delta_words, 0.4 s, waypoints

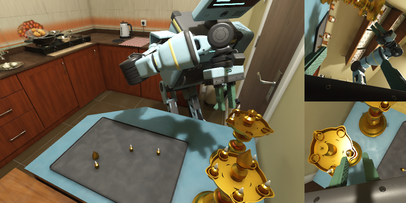R 232 288 399, 15 88 -44, -95 1 -31, 28. L 361 456 697, -56 -21 -80, 25 -96 8, 110. Base. Camera 578, -1 56 83, 100 1 0

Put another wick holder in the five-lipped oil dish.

R left 96 down 90 away 50 tipaway 0 L right 0 B500500500
